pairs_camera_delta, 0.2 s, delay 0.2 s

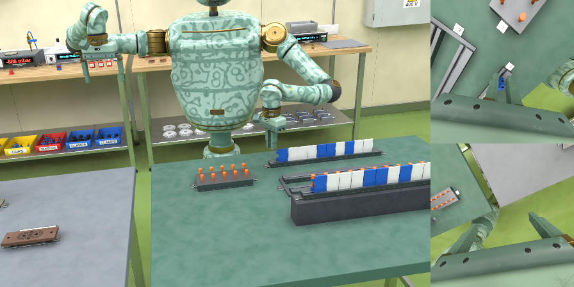R -385 -227 1422, 6 91 41, -100 3 8, 110. L 210 6 1530, 5 91 41, -54 -32 78, 16. Camera 1590, -6 -91 -41

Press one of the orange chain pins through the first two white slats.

R: position x=+0 y=+0 z=+0 rotation rx=+0.0 ry=+0.1 rz=+0.0 | L: position x=-69 y=+21 z=-25 rotation rx=-2.9 ry=-42.1 rz=-18.8
